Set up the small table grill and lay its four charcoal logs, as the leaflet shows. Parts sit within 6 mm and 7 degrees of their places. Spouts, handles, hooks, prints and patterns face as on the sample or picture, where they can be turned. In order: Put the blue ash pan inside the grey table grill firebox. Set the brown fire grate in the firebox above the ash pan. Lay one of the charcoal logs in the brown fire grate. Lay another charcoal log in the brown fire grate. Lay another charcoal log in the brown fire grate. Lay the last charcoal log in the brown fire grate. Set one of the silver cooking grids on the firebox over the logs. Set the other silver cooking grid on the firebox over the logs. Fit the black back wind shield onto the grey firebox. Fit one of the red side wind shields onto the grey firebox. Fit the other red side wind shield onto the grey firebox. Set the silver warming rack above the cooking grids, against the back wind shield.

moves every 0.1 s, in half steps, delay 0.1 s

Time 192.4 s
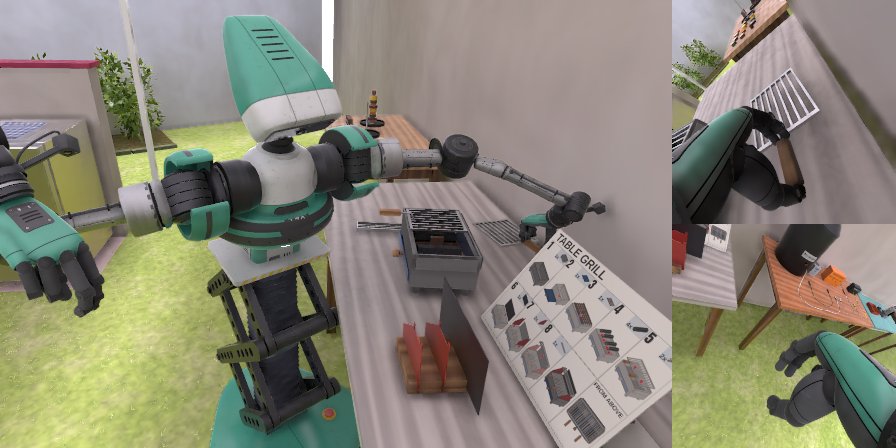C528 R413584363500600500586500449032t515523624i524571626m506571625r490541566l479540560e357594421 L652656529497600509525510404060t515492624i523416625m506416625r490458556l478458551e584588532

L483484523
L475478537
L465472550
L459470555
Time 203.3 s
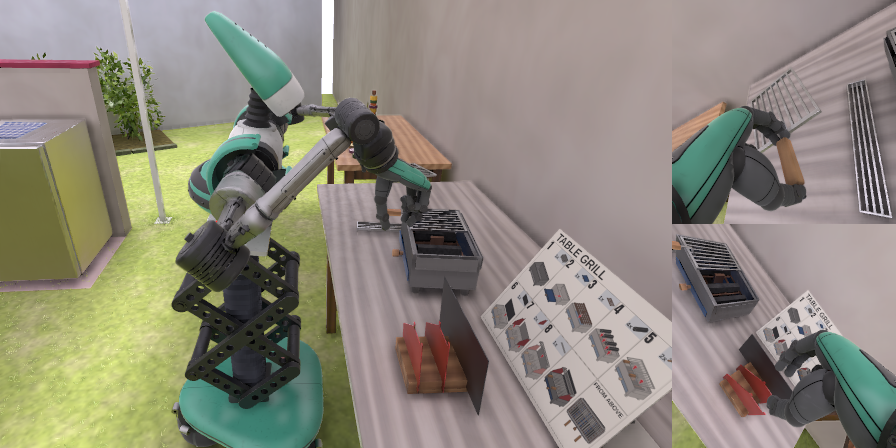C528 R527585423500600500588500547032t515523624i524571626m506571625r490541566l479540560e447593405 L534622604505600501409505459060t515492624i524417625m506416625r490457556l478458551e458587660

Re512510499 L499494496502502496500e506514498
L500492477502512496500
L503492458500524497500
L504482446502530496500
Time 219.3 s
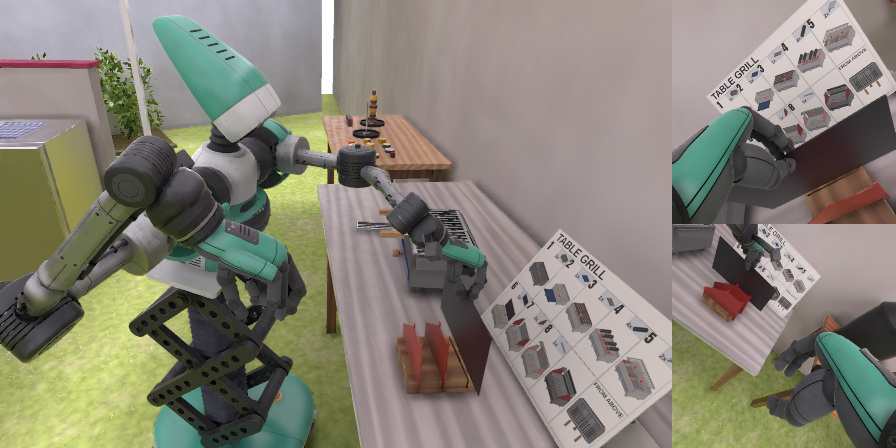C528 R474585358500600500599500517032t515523624i524571626m506571625r490541566l479540560e395595366 L566626423515599501401515494000t515459624i524448625m506448625r490459557l478459552e513587505

hold
hold
L499490506
L503484513
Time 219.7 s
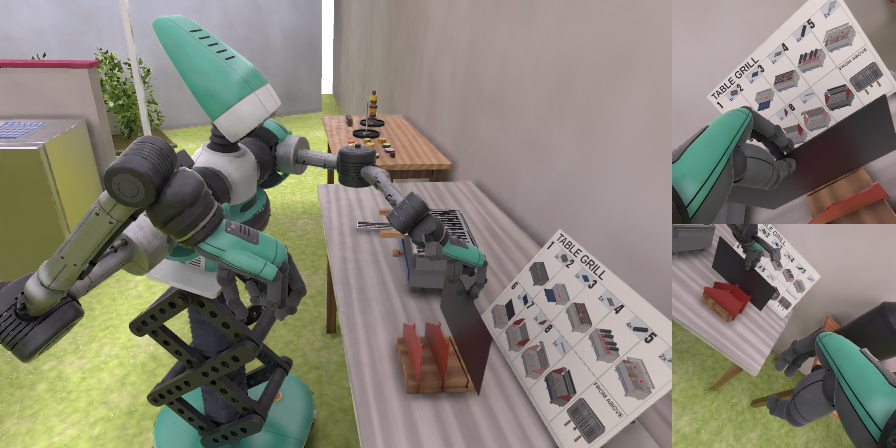C528 R474585358500600500599500517032t515523624i524571626m506571625r490541566l479540560e395595366 L566626424515599501401515494000t515459624i524449625m506448625r490458557l478458551e513587505

L507470525
L513458536500502500500
L515446549e519472548
L519436561501502502500e519466554
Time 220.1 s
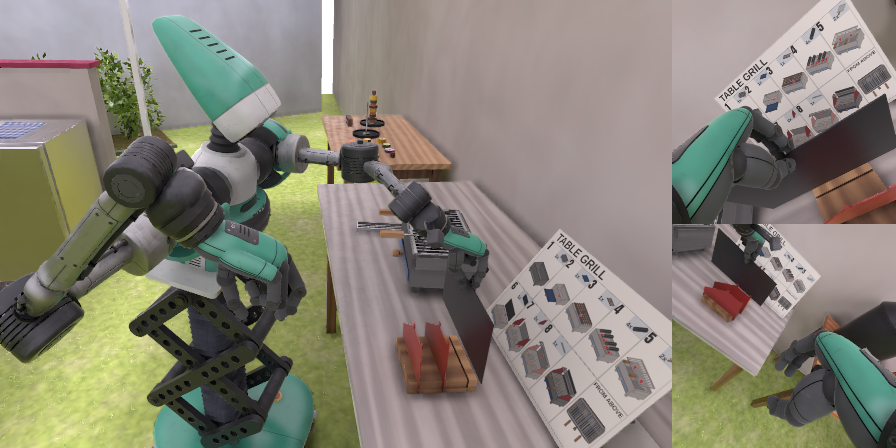C528 R474585358500600500599500517032t515523624i524571626m506571625r490541566l479540560e395595366 L567621428515599501401515494000t515459624i525448625m506448625r490458557l478458551e516585510

L523432568e516468561
L522434571500502500500
L524446577500502500500
L528456585500502500500
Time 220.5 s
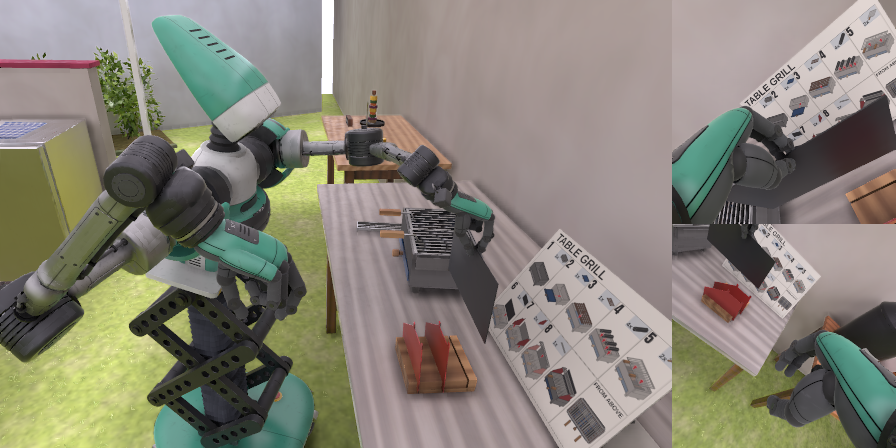C528 R474585358500600500599500517032t515523624i524571626m506571625r490541566l479540560e395595366 L572608442515599501401515496000t515459624i525449625m506448625r490458557l478458551e520579523

L531472592500504500500
L532482597e506500586
L533490598501502502500e499500587
L534494600501502502500
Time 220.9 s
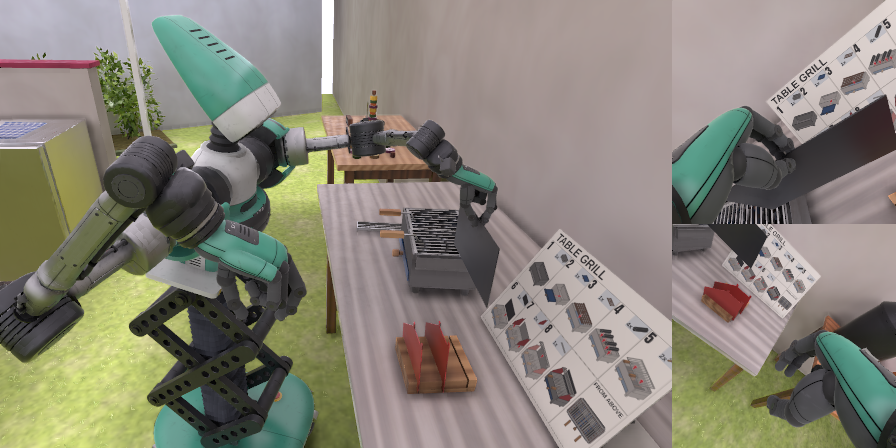C528 R474585358500600500599500517032t515523624i524571626m506571625r490541566l479540560e395595366 L579602461515599500401515498000t515459624i524449625m506448625r490458557l478458551e522578541

L534494600500504500500
L533496601
L533494601500502500500
L533498598501502502500e478506570
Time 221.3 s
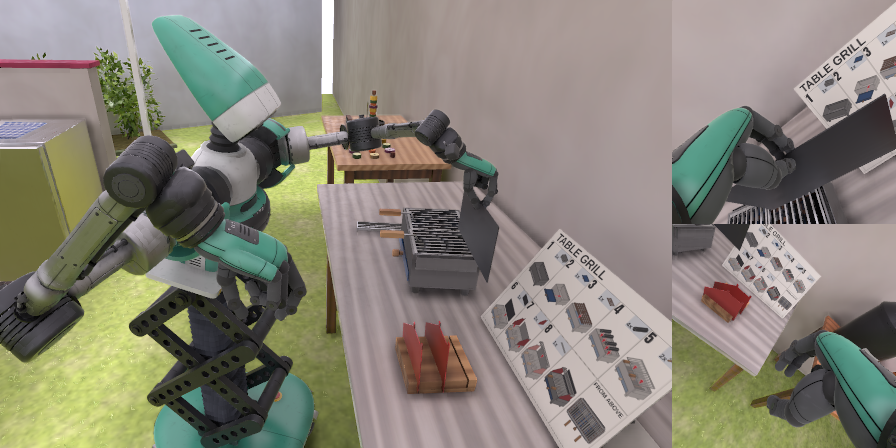C528 R474585358500600500599500517032t515523624i524571626m506571625r490541566l479540560e395595366 L587602483515599500401515500000t515459624i524449625m506448625r490458557l478458551e520581558

L533500598500504500500e476504567
L533500598e473508564
L532504597500502500500e474514555
L530508591500502500500e477512546
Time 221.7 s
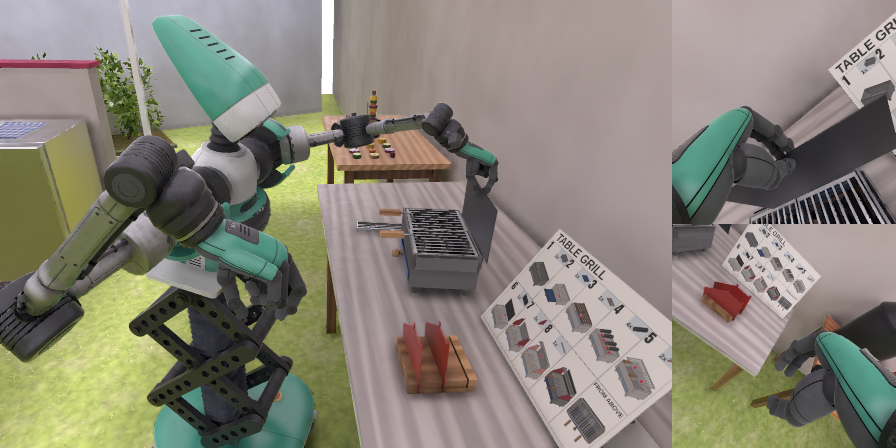C528 R474585358500600500599500517032t515523624i524571626m506571625r490541566l479540560e395595366 L594602505514599500401514502000t515459624i525449625m506448625r490458557l478458551e516582573

L525510574e480508536
L520510558500502500500
L511506537
L505502519
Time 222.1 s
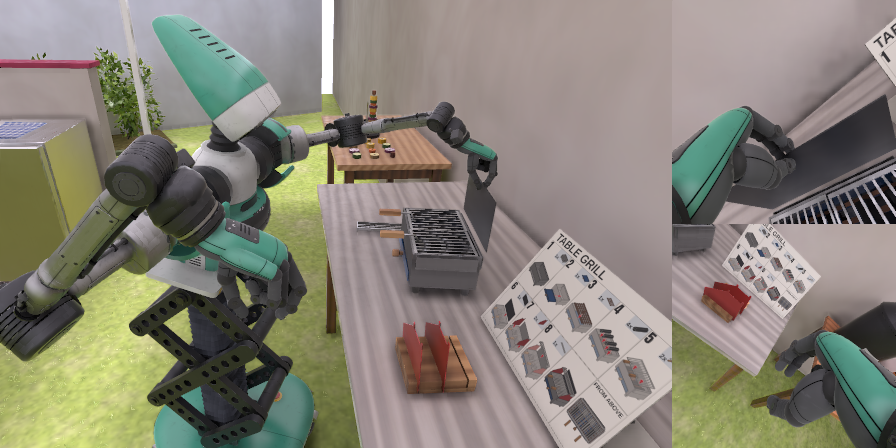C528 R474584358500600500599500517032t515523624i524571626m506571625r490541566l479540560e395595366 L600605521514599499401514504000t515459624i525449625m506448625r490458557l478458551e511585581

L501498507
hold
hold
hold
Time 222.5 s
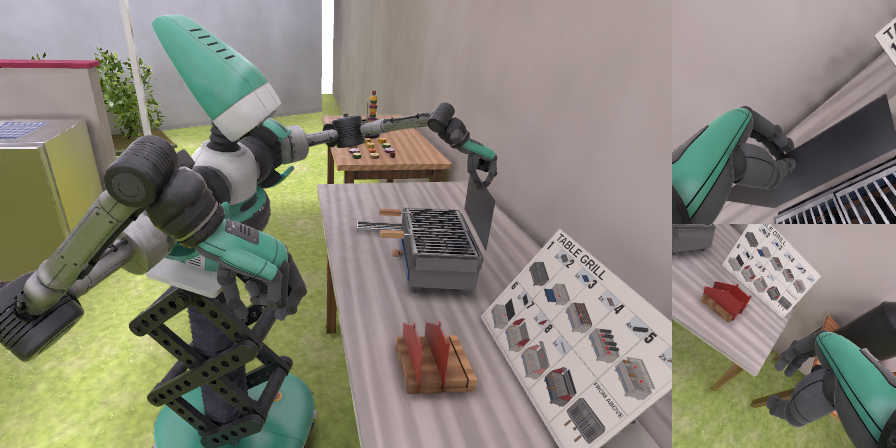C528 R474585358500600500599500517032t515523624i524571626m506571625r490541566l479540560e395595366 L601606524514599499401514504000t515459624i525449625m506448625r490458557l478458551e510585582

hold
hold
hold
hold
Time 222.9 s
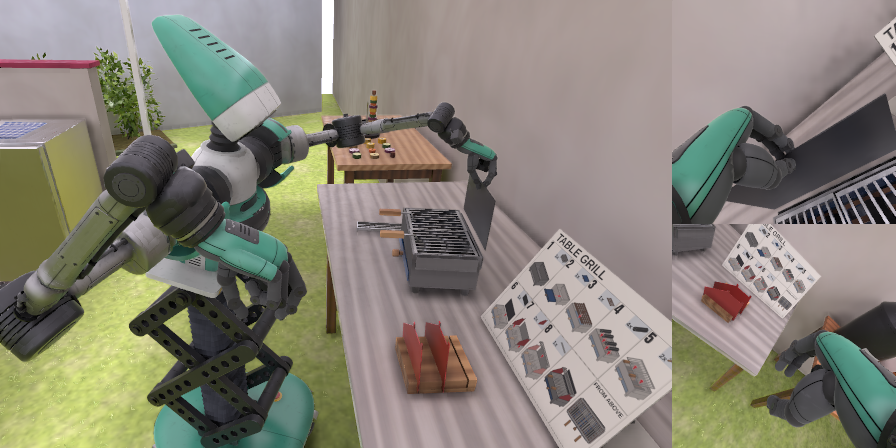C528 R474585358500600500599500517032t515523624i524571626m506571625r490541566l479540560e395595366 L601606524514599499401514504000t515459624i524449625m506448625r490458557l478458551e510585582

L499496498
L499502498503500500500
L497506500
L497508500
